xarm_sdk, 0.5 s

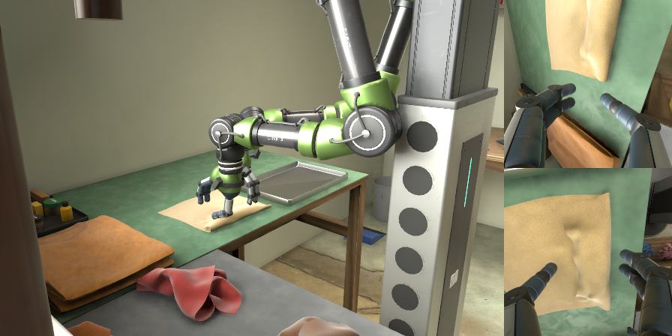R 422 111 58, -4 0 -100, -100 1 4, 91, tips 0 -55 145, 12 54 147, -12 54 147. L 367 273 86, 62 -1 -79, -79 0 -62, 36, tips 0 27 145, 12 -26 146, -12 -26 146. Base. Camera -468 974 534, 66 -69 -30, -72 -69 -1
right.set_servo_cartesian([422.3, 110.7, 58.2, 177.5, 0.1, -90.5])
right.set_gripper_position(617)
right.move_thumb(0.0, -54.8, 145.4)
right.move_index(11.5, 53.9, 146.7)
right.move_middle(-11.5, 53.6, 146.8)
left.set_servo_cartesian([367.0, 272.7, 85.5, -141.8, -0.4, -90.3])
left.set_gripper_position(241)
left.move_thumb(0.0, 26.8, 145.3)
left.move_index(11.5, -26.0, 146.4)
left.move_middle(-11.5, -26.1, 146.4)
base.move(0.0, 0.0, 0.0)

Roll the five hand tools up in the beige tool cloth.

right.set_servo_cartesian([422.3, 111.6, 59.5, 177.5, 0.1, -90.5])
right.set_gripper_position(620)
right.move_thumb(0.0, -55.1, 145.3)
right.move_index(11.5, 54.3, 146.7)
right.move_middle(-11.5, 53.7, 146.7)
left.set_servo_cartesian([366.6, 272.3, 86.0, -141.8, -0.4, -90.3])
left.set_gripper_position(244)
left.move_thumb(0.0, 27.4, 145.4)
left.move_index(11.5, -26.4, 146.4)
left.move_middle(-11.5, -26.2, 146.3)
base.move(0.1, 0.0, 0.0)
